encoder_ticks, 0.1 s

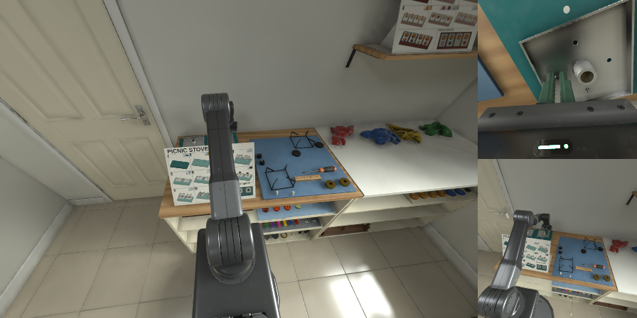R joints -2 73 38 0 69 12, 781 -37 69, 0 0 -100, 17 99 0, 8. Torso joints 536. Base. Head -6 46. Camera -86 -9 759, 69 -7 -72, -11 -99 0
2022,2879,2478,2046,2831,2185,8,536,0,0,2048,1978,2571

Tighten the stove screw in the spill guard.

2023,2878,2481,2051,2830,2511,0,536,0,0,2048,1977,2571
